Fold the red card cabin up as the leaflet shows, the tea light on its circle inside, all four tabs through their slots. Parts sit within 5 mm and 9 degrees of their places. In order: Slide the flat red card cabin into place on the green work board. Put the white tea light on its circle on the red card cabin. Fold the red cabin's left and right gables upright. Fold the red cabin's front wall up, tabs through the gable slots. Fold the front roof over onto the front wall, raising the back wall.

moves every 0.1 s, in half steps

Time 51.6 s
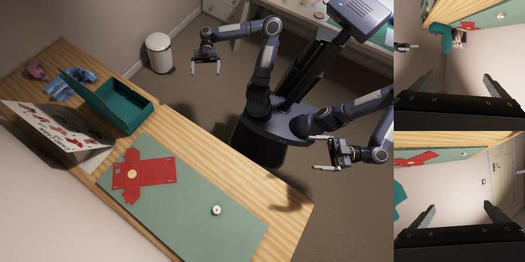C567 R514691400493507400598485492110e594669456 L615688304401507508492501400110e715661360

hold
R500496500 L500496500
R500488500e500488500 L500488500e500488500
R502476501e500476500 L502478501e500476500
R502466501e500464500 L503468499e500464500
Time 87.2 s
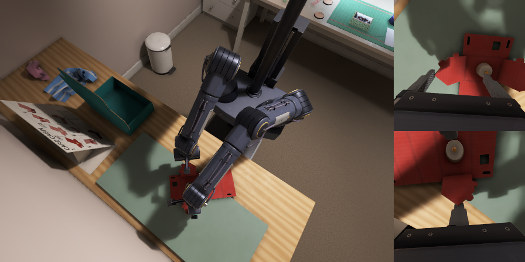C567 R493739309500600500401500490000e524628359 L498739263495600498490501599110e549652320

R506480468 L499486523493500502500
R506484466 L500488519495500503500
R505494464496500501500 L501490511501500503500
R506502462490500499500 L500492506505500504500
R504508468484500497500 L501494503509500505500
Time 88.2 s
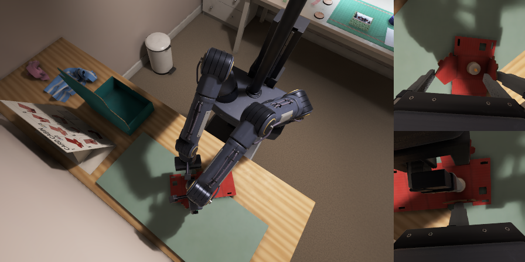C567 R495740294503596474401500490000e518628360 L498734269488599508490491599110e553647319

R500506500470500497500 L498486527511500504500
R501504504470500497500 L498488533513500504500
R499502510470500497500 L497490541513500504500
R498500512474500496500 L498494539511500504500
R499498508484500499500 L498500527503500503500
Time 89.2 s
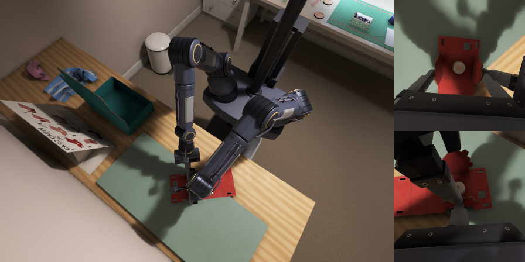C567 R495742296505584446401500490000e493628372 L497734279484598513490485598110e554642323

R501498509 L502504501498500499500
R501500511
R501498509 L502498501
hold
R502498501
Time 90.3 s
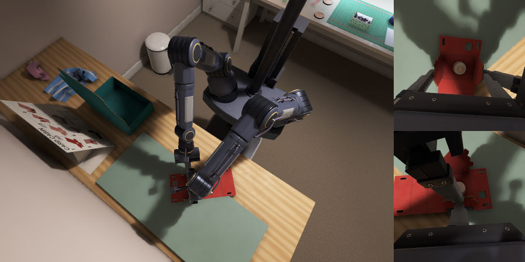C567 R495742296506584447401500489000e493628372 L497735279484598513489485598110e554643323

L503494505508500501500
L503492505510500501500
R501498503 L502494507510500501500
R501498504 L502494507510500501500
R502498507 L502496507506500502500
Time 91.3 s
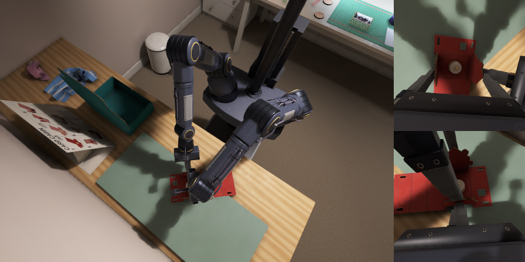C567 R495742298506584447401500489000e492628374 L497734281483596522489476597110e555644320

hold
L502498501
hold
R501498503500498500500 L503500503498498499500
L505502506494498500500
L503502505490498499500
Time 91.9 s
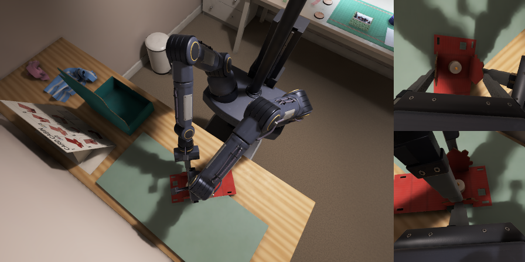C567 R495742298506584447401500488000e492627374 L497734281483597519488479597110e555643321

R501500503 L501502503490500499500
R501500503 L499502502490500499500
R501500504 L502506501490500499500
R501498509
R501498511
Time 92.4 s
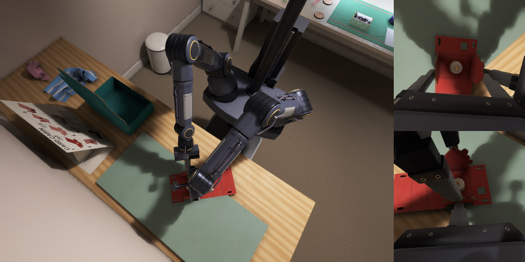C567 R495742299506584447401500488000e491627375 L497734282483598513489485598110e555641325

hold
hold
hold
R482498511500498500540
R459496516502496501540
R437498507502498501540
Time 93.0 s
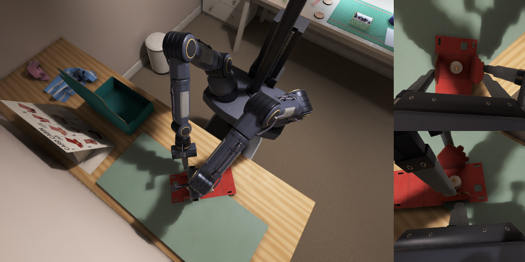C567 R490741301507585447401500487000e488628378 L497734281483598514489484598110e555641325

R423500492502498501540
R413504477503498503540e485522483
R413506464503500503540e491526468 L503508499
R413506458501500503540e489534463
R418508459501500504534e486540466 L503508497
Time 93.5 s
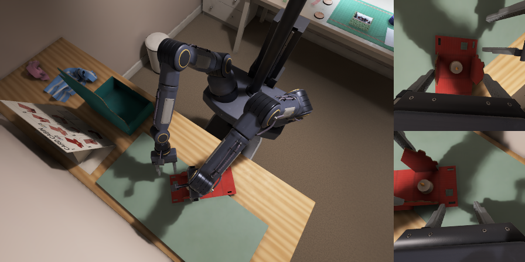C567 R470743296507586449401499485064e483634373 L497734281483598514489484598110e555641324

R432520455 L503508499
R451532455501500503500
R479534462501500503500
R502530473
R510522488
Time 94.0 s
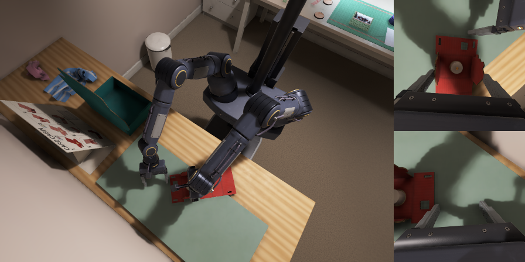C567 R457751284505587451401497485091e481646364 L497734281483598514489484598110e555641324

R507512498
R508506502
R510504503
R512502502
R512498502
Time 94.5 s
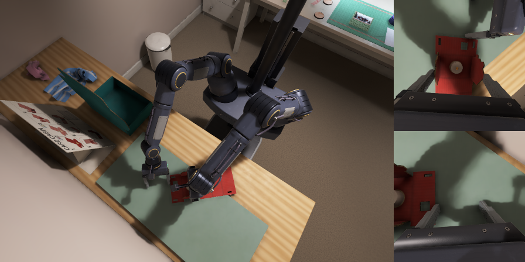C567 R458753284504587450401497485090e481647363 L497734281483598514489484598110e555641324

R512492502
R508484501
R510476501
R512470502
R516470503
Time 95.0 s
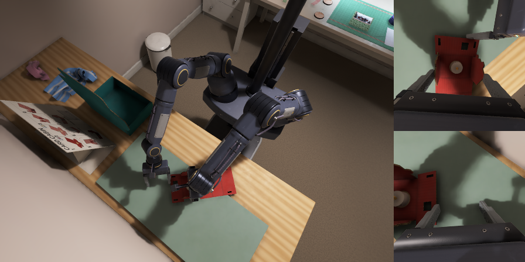C567 R460749284504587450401496486090e483643364 L497734281484598514489484598110e555641324

R514474502
R502494501
R488512498
R482528498
R490534499
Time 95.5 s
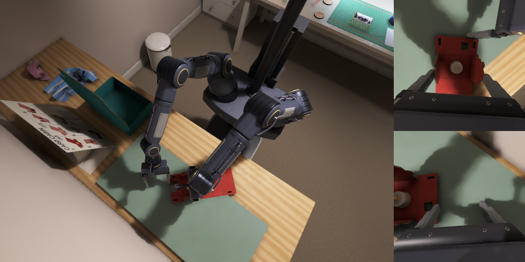C567 R459748284504587450401496485091e482644364 L497734281483598514489484598110e555641324

R502522501
R512504502
R512486502
R511476504
R516470503
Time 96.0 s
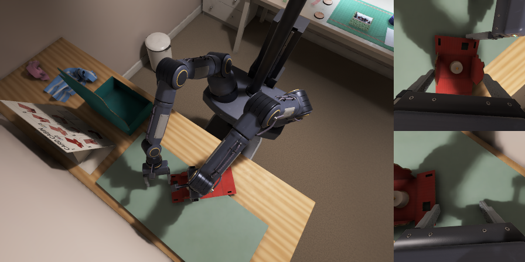C567 R460750284504587450401496485090e482644364 L497734281484598514489484598110e555641324

R518470504
R524472503
R528474505
R534478506
R536486507
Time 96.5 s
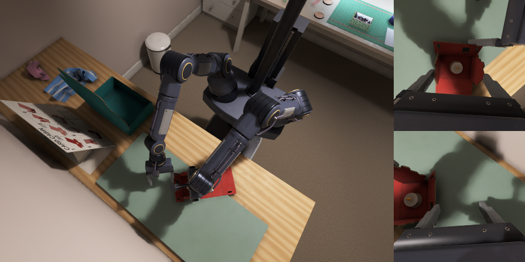C567 R465743285504586450401496486089e486638366 L497734281484598514489484598110e555641324

R532494506
R530500505
R526504504
R520502504
R516500503
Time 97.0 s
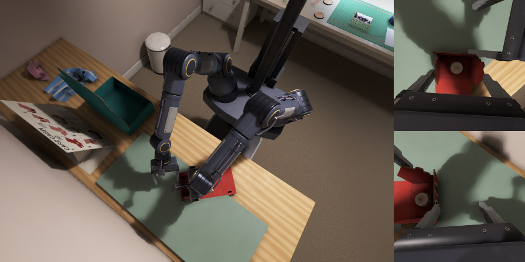C567 R470742286504586450401497486090e489635367 L497734281484598514489484598110e555641324

R516502503
R514502502
R512500502
hold
R510500503
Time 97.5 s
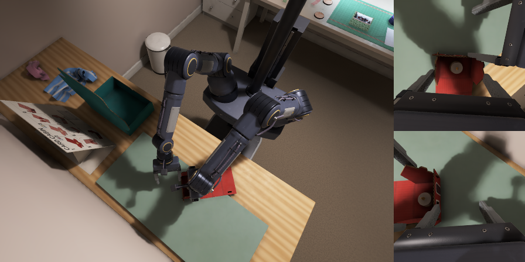C567 R472742286504586450401496486089e490635366 L497734281484598514489484598110e555641324

hold
hold
R499498504501500496460 L501502498
R489496507500502494460 L503494499
R487496521500502494460 L511480497496498501500
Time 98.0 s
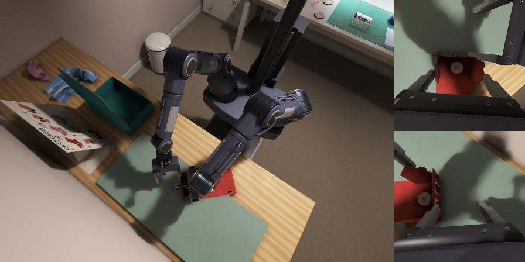C567 R471742286505586450401498487091e488635367 L497733281484598513489485598110e555640325

R488496538497500497460 L526470498496496505500
R492500552496500499460 L556478503495496509500
R494502559494500498500 L583496510493498508500e550442514
R507506557492500498500 L602510516491500510500e559442512
R521508546492500499460 L607520519491500510500
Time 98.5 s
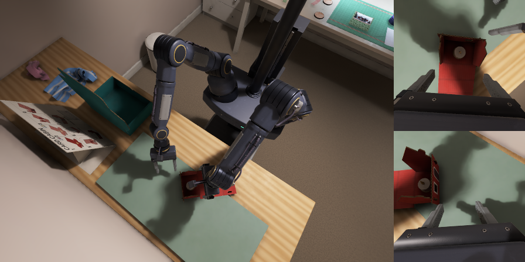C567 R469742299507584446401500487065e479633380 L514730282477597507488490599110e567627328

R541512530492500499460 L615532522493498508500
R555512511492500499473 L610540522493498508500
R558516504492500498500 L608544522491500508500
R551514497492500498500 L606542523492500506500
R533510487 L596536522492500506500
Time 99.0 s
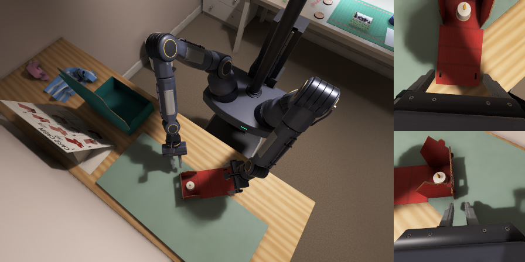C567 R482746303508580440401500487024e472637385 L543741288469595500487496599110e588619321

R520506477 L582532518494500505500
R510504474498500499500 L565524514495500503500
R505502478 L543516509497500503500
R503502490 L523508507
hold
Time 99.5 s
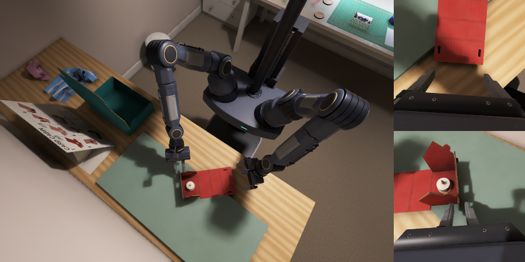C567 R485747297508579439401501487024e472639381 L558747291465594496487500599110e603620313

hold
R499498502
hold
hold
R500498500499498502476 L496504505500498500460
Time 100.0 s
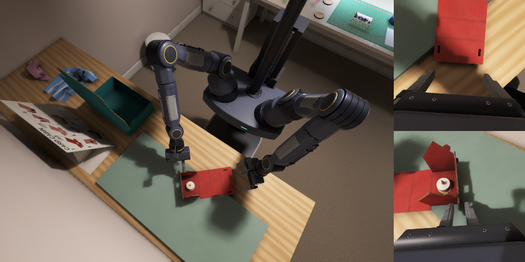C567 R485747297508579439401500487024e472639381 L558747291466594496487500599110e603620313

R501498498499496502500 L491508508498496499460
L492514506500496500460
R502498501500498500500 L495518503500498500460
L496520501500500500460
L496520501500500500460
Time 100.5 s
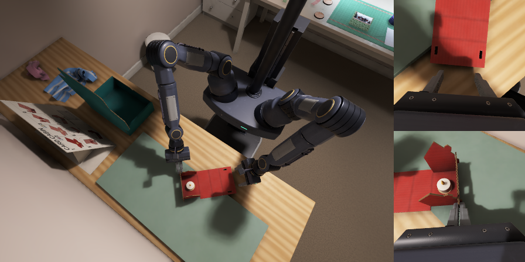C567 R485747297509579439401500485002e473639381 L556752292466594495485500599066e601623309

R501500503 L497520501500500500460
L498518499500500500460
L497514501500500500460
R501502503 L497510501500500500470
R501504503 L497506501
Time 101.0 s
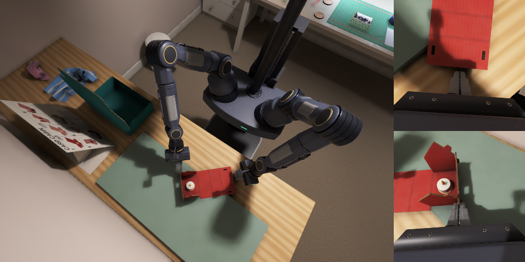C567 R485747297509579439401500485002e472639381 L555756292466594495485500599001e601627304

L497504501
hold
R502504501 L502500501
hold
hold
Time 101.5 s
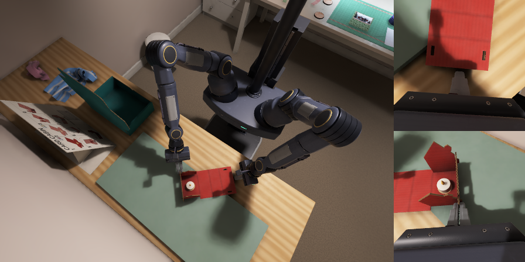C567 R485747297509579439401500485002e472640381 L555757292466594495485500599000e600628303

L492498498
L487496496499500502500
L485486500497500510500
L489470503496500520500
L484450503496500526500
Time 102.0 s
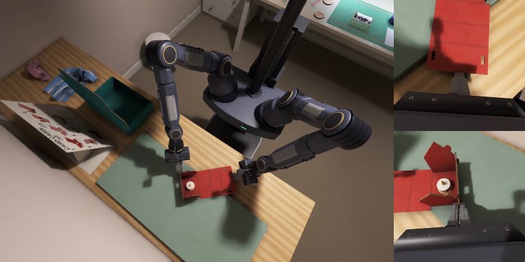C567 R485747297509579439401500485002e472640381 L552752291458590493485500599000e607629302

L475434507495500528500
L462422507496502526500
L453420504497502522500
L442422505498500518500
L432426502498500514500
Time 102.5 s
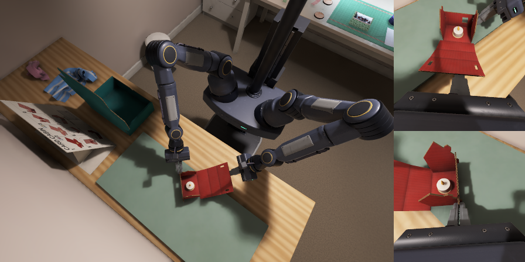C567 R485747297509578439401500485002e472640381 L540732292440580491485500599000e622624307

L425434497
R503504503 L418440495
L410448493501500498500
L407460487
L400470485499500496500
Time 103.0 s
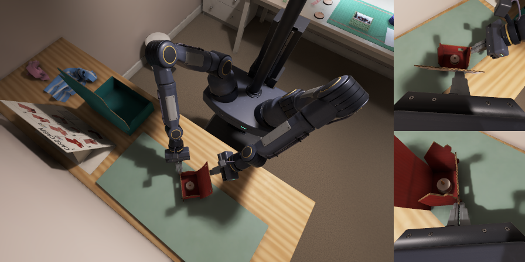C567 R485747297509578439401500485002e472640381 L516719290440580491485500599000e602616320

L404486484501500492500
L411502484501500492500
L424514482501500492500
L436522482501500492500
L446526485501500492500
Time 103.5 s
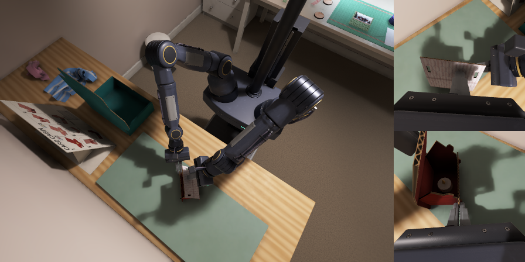C567 R485747297509578439401500486002e472640381 L494721285448585492486500599000e577622325

L457524484500500494500
L468520488499500496500e456530501
L480522490e467526498
L485528493
L492530493
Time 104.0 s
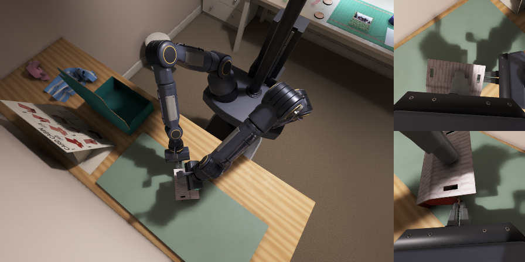C567 R484747297509578439401500486002e472640381 L487727283451587493486500599000e566629325

L495532494
L497530495
L499526497
L503522499
L508518502
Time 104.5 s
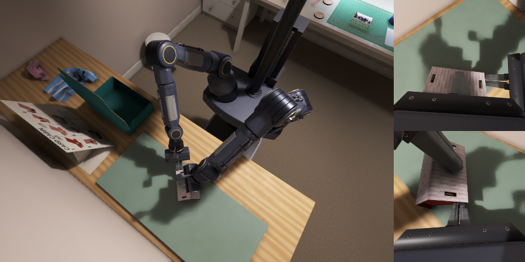C567 R485747297509578439401500485002e472640381 L485734281450586492486501599000e564633322

L510516503
L510514503
L510512501
L508510501
L508508502
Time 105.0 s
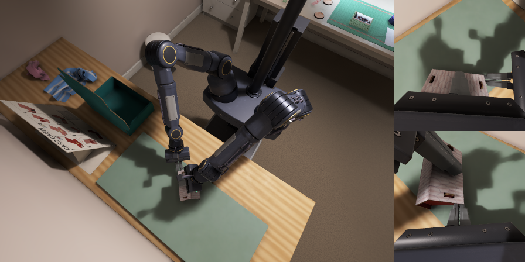C567 R485747297509578439401500485002e472640381 L486736281450586492486501599000e564634321

hold
hold
R501502503502500501540 L506486502501500498540
R501500503502500501540 L504464501501500498540
R501500503502500501540 L516438503501500498540
R503498505502500501540 L537426508500500500540
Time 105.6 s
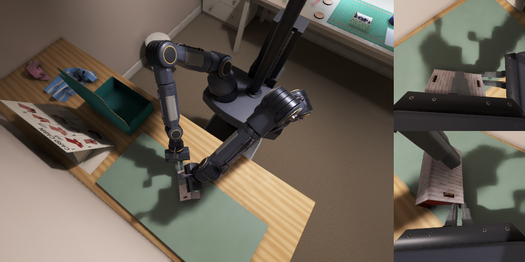C567 R485748297509579439401500485016e472640381 L487729281450587492486501599002e566630324

R500488519499500502540 L565438512500500500540
R497478537499500502530 L584458514500500500540
R490462551502500501500 L588468513500500500540
R490448560 L584476512e562464511
R490440560504500501500 L568484511
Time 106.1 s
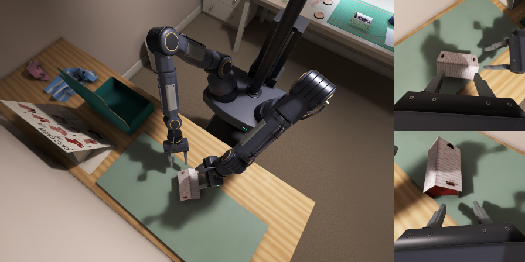C567 R483740307509579440401500485061e474632391 L507717284450586492485501599070e585617328

R489440553506500500500e563434541 L548488509
R492450539506500500500e559448527 L526494504
R495462528504500501500
R497482516
hold
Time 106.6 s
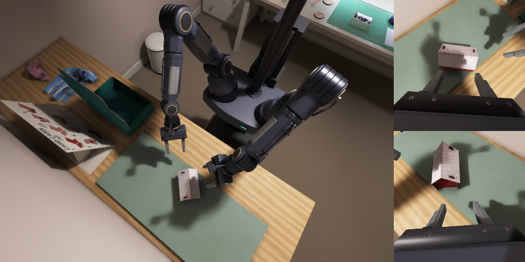C567 R481729317508582443401500486061e486620400 L514716286450586492486501599070e590615329

R502498501
hold
hold
hold
hold
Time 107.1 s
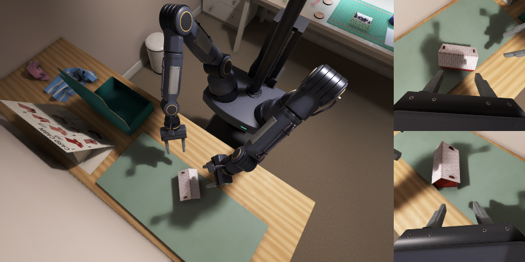C567 R481728317508582443401500486061e486620400 L514716286450586492486501599070e590615329

hold
hold
hold
hold
hold
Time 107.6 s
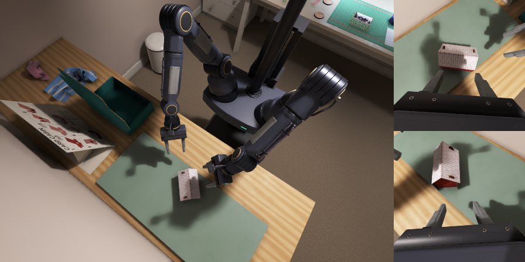C567 R481728317508582443401500486061e486620400 L514716286450586492486501599070e590615329

done
